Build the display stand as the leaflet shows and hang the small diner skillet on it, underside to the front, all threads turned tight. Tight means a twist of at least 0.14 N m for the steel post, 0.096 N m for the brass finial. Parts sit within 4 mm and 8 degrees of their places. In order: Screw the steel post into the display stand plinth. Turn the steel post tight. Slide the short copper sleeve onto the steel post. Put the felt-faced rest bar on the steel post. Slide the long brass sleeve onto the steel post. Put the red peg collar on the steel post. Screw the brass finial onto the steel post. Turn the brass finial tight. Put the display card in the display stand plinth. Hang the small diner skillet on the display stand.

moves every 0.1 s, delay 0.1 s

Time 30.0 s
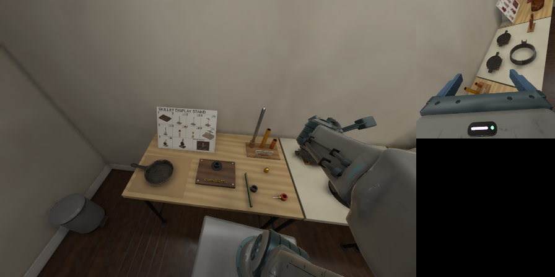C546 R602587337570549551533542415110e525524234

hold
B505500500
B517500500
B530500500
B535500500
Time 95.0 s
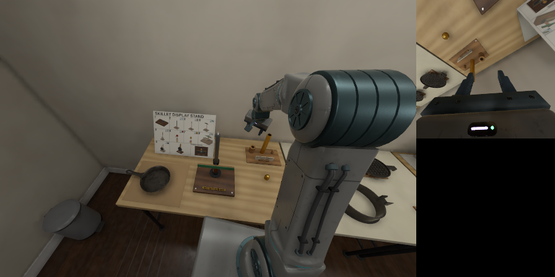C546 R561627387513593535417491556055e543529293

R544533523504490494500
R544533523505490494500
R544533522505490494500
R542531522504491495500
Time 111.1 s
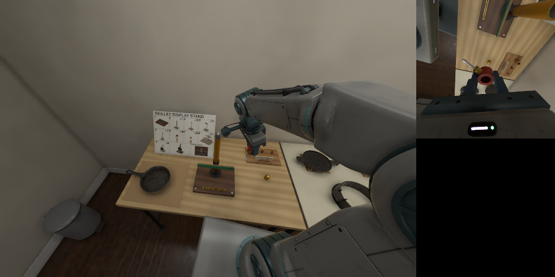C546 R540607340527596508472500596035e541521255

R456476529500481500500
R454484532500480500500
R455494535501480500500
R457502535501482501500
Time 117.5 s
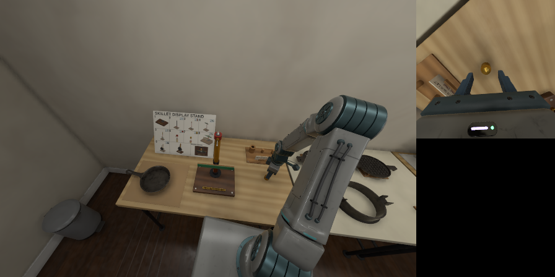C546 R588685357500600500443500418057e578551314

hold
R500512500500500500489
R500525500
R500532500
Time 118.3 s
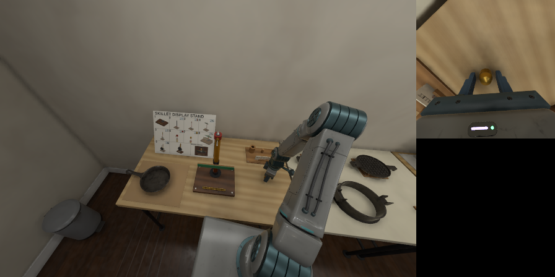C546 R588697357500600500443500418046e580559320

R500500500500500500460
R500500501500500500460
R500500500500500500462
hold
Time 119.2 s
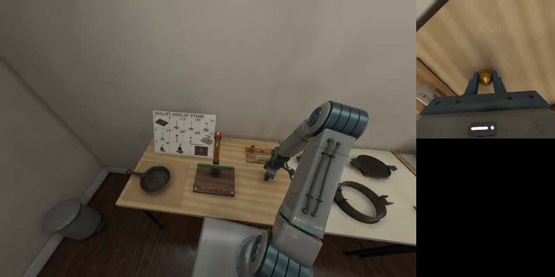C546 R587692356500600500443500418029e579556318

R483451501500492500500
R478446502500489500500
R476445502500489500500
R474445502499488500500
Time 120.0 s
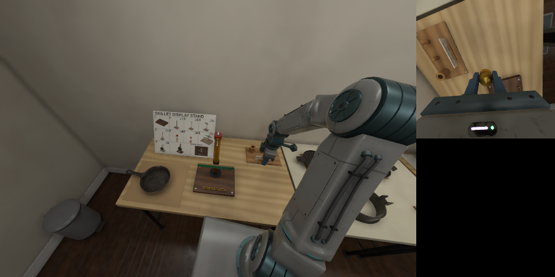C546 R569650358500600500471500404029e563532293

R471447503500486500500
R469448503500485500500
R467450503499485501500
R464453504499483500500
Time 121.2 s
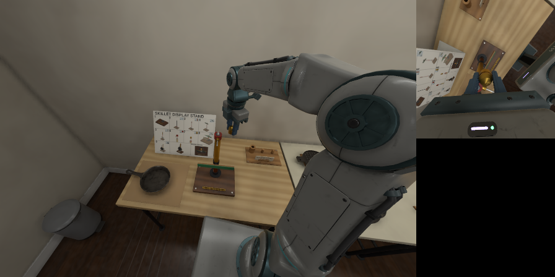C546 R517603362501600499552499414029e546525281

R466495503500484501500
R481497501500491500500
hold
hold
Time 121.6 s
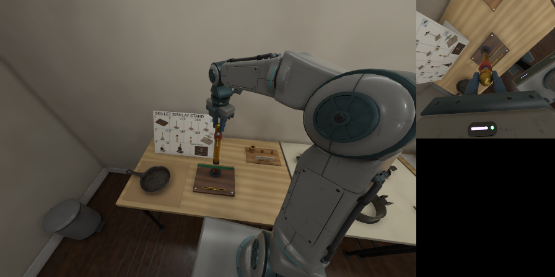C546 R508601362501600499564499423029e545526285

hold
hold
R501504500
R501508500501500500500
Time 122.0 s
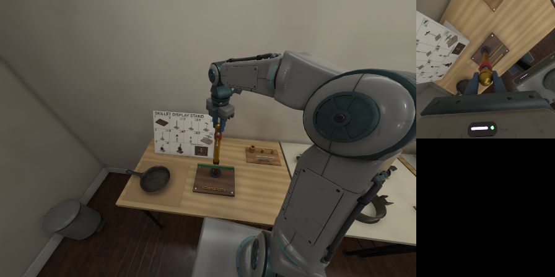C546 R508602362501600500564499423029e545526285

R501510500
R500509500
R500508500
R500507500
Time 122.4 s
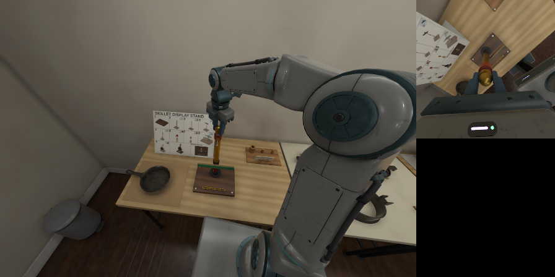C546 R508606362501600500564500423029e545526286

hold
hold
R500501500500522501500
R500501500500543501500
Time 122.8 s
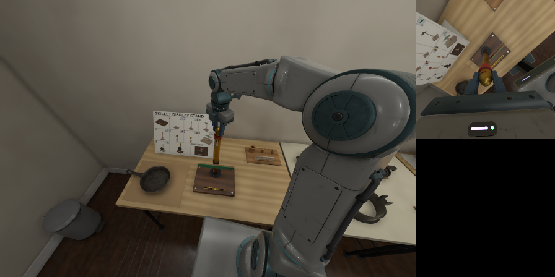C546 R508607362501600500557500418029e545526286

R500502500500554500500
R500502500500555500500
R500502500500556500500
R500502500500556500500
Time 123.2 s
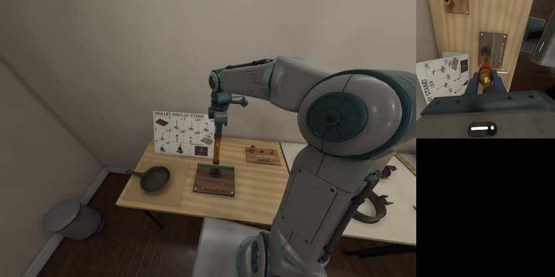C546 R508607362501600500484500401029e542526285

R500502500500556500500
R500502500501555500500
R500502500501555500500
R500502501500556500500
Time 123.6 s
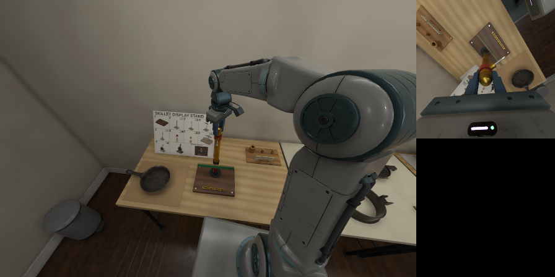C546 R508607362501600500426501432029e541526284

R500502501500556500500
R500502500500556500500
R500502500501556500500
R500502500501556500500
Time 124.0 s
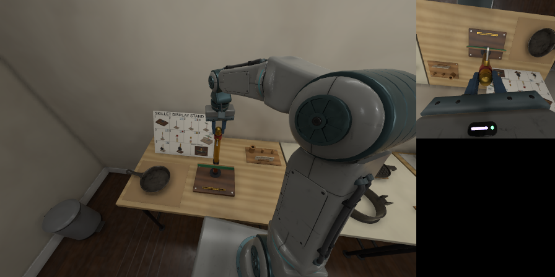C546 R508607362501600500401501513029e538525284

R500502500500555501500
R500502501500555501500
R500502501500556501500
R500502500500556500500
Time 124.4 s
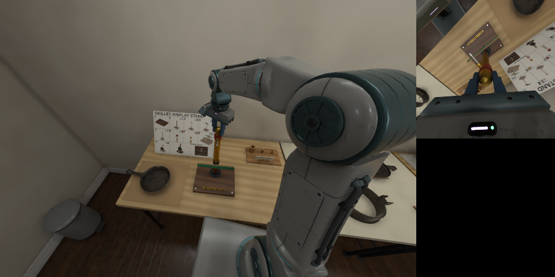C546 R508607362501600500430501572029e537525283

R500502500501556500500
R500502500501555500500
R500502500501555501500
R500502500500552501500
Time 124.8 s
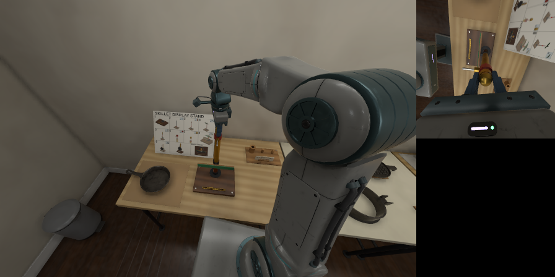C546 R508607362501600500510500600029e535525283

R500502500500535500500
hold
R501502500500503500500
hold
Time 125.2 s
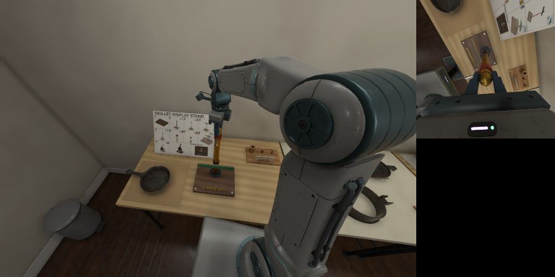C546 R508607362501600500540500592029e535525283

hold
R500502500500500500515
hold
hold
hold
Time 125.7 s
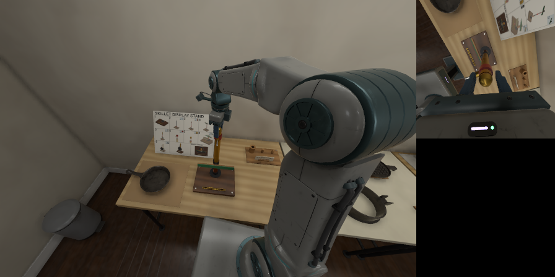C546 R508607362501600500540500592044e535525283

R501500500500488500500
R501500500500468500500
R500500500500451500500
R500500500500445500500
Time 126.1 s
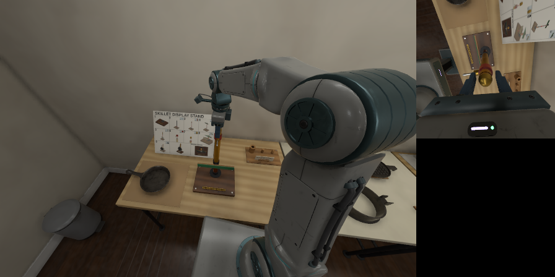C546 R508607362501600500502500600044e535525283

R500500500500444499500
R500500500500444499500
R500500500500444500500
R500500500500444500500
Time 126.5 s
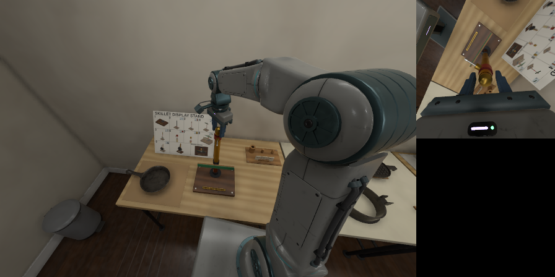C546 R508607362501600501431500572044e537525283

R500500500500444500500
R500500500499444499500
R500500500499444499500e507500503
R501499500500445500500
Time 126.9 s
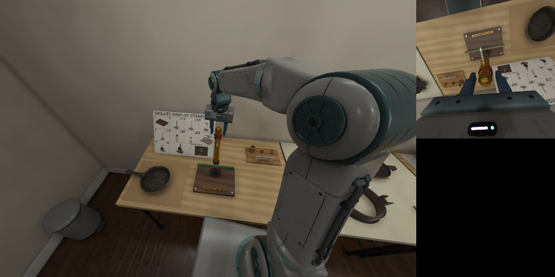C546 R508607362501600500401501512044e538525283

R501499500500445500500
R500500500500444500500
R499500500500444500500
R500500500500444500500
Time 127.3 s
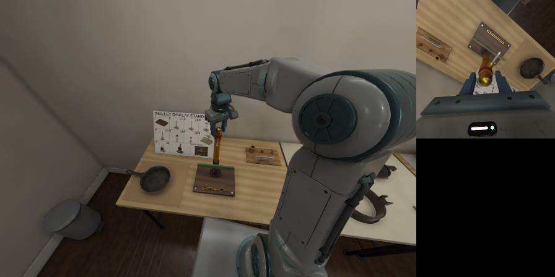C546 R508607362501600501427501431044e541526284

R501500499500444499500
R500500500500444499500
R500500500500444500500
R500500500500444500500
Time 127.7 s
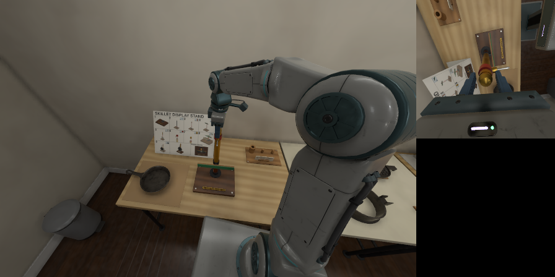C546 R508607362501600501497501400044e543526285

R501500500500444500500
R500500500500445500500
R500499500500445500500
R500499500500444499500
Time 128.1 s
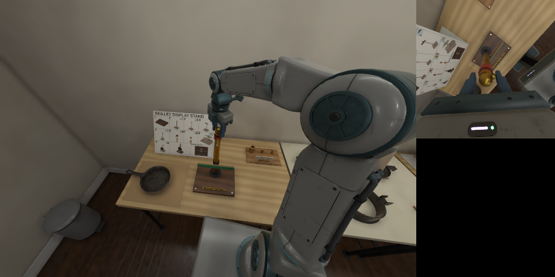C546 R508607362500600500568500427044e545526286

R500500500500444500500
R500501500500444500500
R501500500500456500500
R500499500500477500500
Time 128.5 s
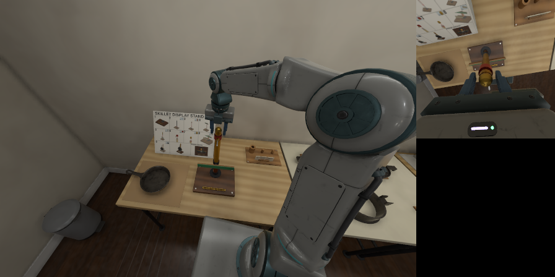C546 R508608362501600500600499492044e548527287

hold
hold
R500500499500500500460
R500500499501500500460
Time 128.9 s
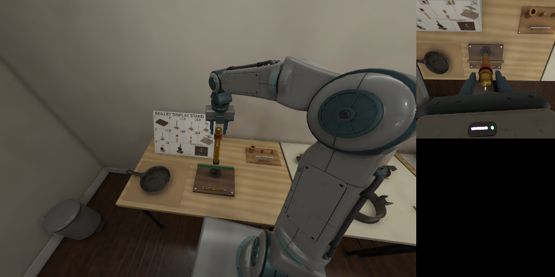C546 R508607362501600500600499498042e548527288

R500500500501500500471
R500500500500500500500
R500500500500512500500
R500500500500533500500
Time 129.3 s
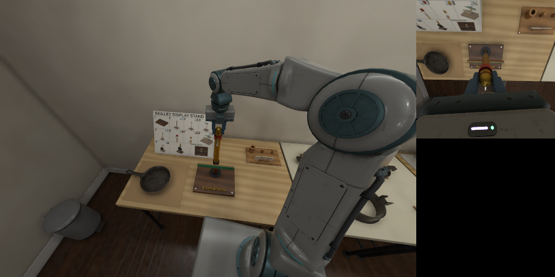C546 R508607362501600500600499497029e548527287

R500500500500550500500
R500500500500557500500
R500501500500558501500
R500501500500558501500
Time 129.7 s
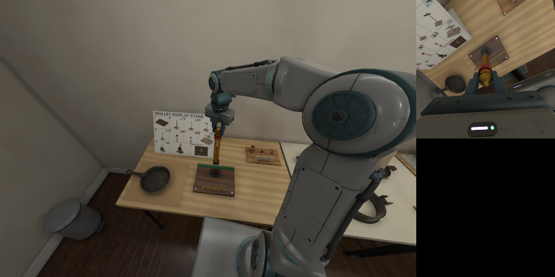C546 R508607362501600500568500427029e544526286

R500501500500557501500
R500501500500557500500
R500501500500557500500
R500501500500558501500
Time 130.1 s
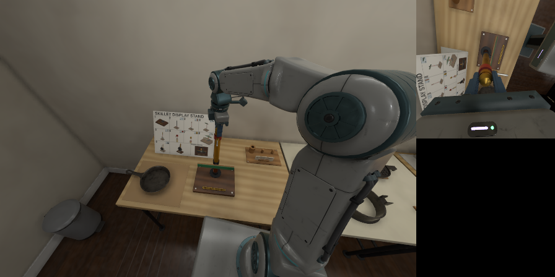C546 R508607362501600500495500400029e542526285

R500501500500558501500
R500501500500558500500
R500501500500557500500
R500501500500557500500
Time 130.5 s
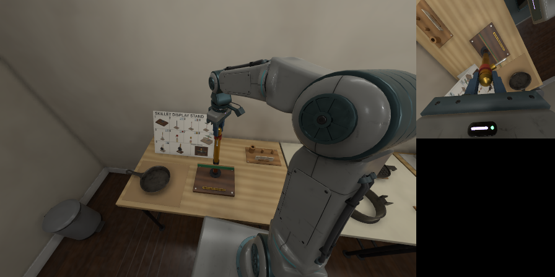C546 R508607362501600500431501428029e540526284

R500501500500557500500
R500501501500558500500
R500501500501558500500
R500501500501557500500
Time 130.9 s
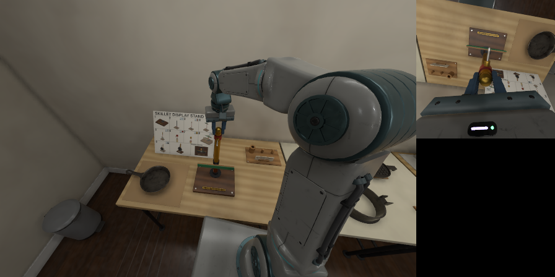C546 R508607362501600500400501510029e538525284

R500501500500557500500
R500501501500558500500
R500501500500558500500
R500501500501557500500
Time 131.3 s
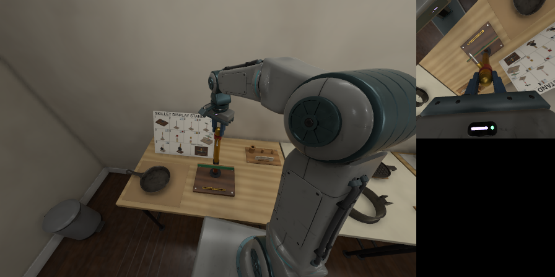C546 R508607362501600500438501579029e536525283

R500501500501557500500
R500501500501557501500e500500500
R500501500501558501500
R500501500501558501500
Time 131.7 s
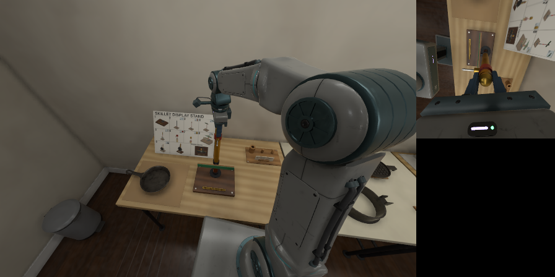C546 R508607362501600500503500600029e536525283

R500501500501546500500
R500501500500524500500
hold
hold
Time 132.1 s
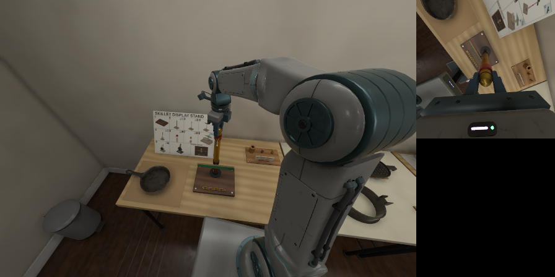C546 R508608362501600500553500585029e535525283

R500501500500499500515
hold
hold
hold
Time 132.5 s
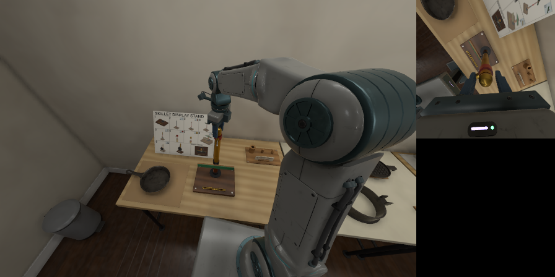C546 R508608362501600500552500585044e535525283

R501500500501497500500
R501500500500478500500
R500500500500457500500
R500500500500445500500
R500500500500443500500
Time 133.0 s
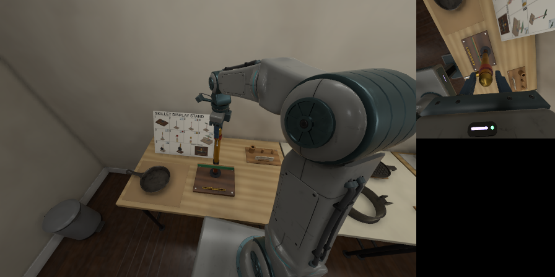C546 R508608362501600500525500597044e535525283

R500499500500442500500
R500500500500442499500
R501500500500442499500
R500500500499443500500
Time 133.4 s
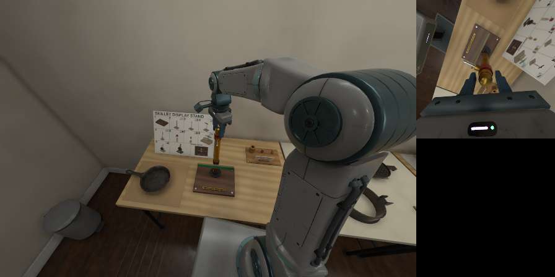C546 R508608362501600501439500579044e537525283

R500500500499443500500
R500500500500442500500
R500500500500442500500
R500499500500443500500
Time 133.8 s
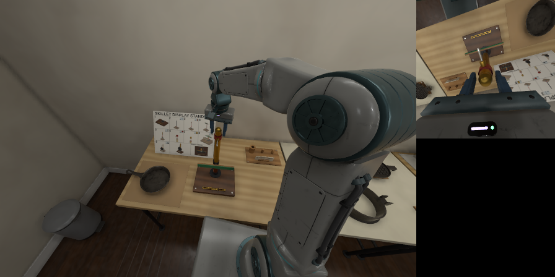C546 R508608362501600500401501511044e539525284

R500500500500443499500
R501500500500442499500
R500500499500442500500
R500500500500443500500
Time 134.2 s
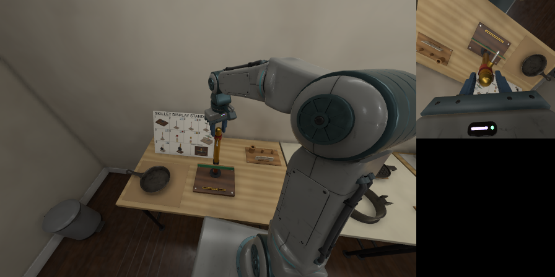C546 R508608362501600500423501436044e540526284

R500500500500443500500
R500500500500442500500
R500500500500442500500
R501500500500443499500
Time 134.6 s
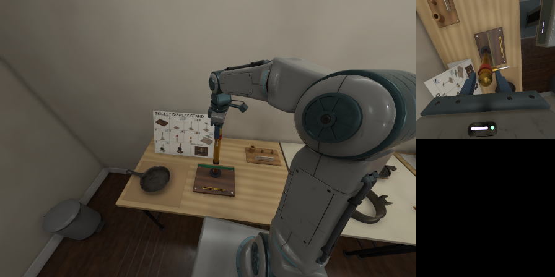C546 R508608362500600500493500400044e542526285

R501499500500443499500
R500499500500442500500
R500500500500442500500e510502503
R500500500500443500500
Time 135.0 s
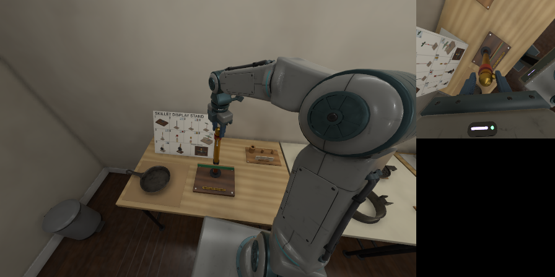C546 R508608362501600500568500426044e545526286

R500500500500443500500
R500500500500446500500
R500500499500465500500
R500500500500486500500
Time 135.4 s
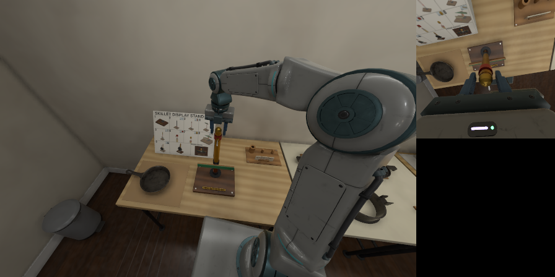C546 R508608362501600500600499494044e548527288

hold
R500500500500500500460
R501500500500500500460
R500500500500500500471
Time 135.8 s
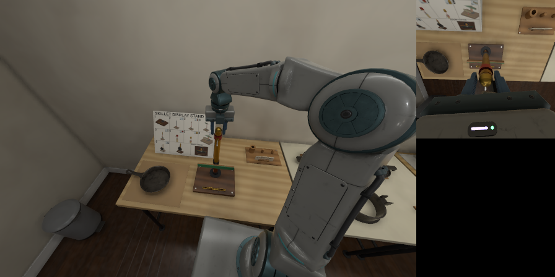C546 R508608362501600500600499499029e548527288

hold
R500500500500504500500
R500500500500523500500
R500500500500543500500
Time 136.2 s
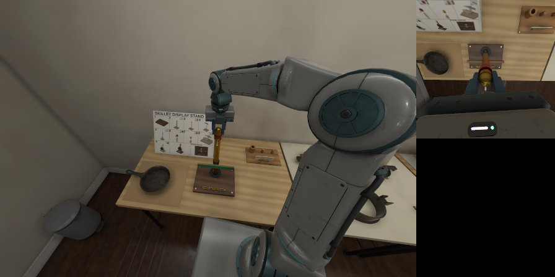C546 R508608362501600500599499487029e548527288

R500500500500555500500
R500500500500557500500
R500500500500557500500
R500500500500557500500
